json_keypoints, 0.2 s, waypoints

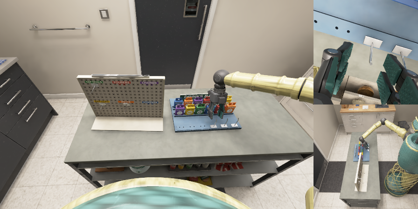R 694 -341 119, -39 -3 -92, 9 -100 -1, 50. Base. Camera 131 1 793, 69 2 -73, 3 -100 0
{"arm": {"points": [741.3, -337.6, 229.0, 690.9, -306.5, 118.9, 697.5, -376.1, 118.4]}, "base": [0.0, 0.0, 0.000]}

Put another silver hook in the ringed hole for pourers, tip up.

{"arm": {"points": [742.9, -345.6, 224.7, 689.2, -316.0, 115.8, 695.8, -385.7, 116.1]}}
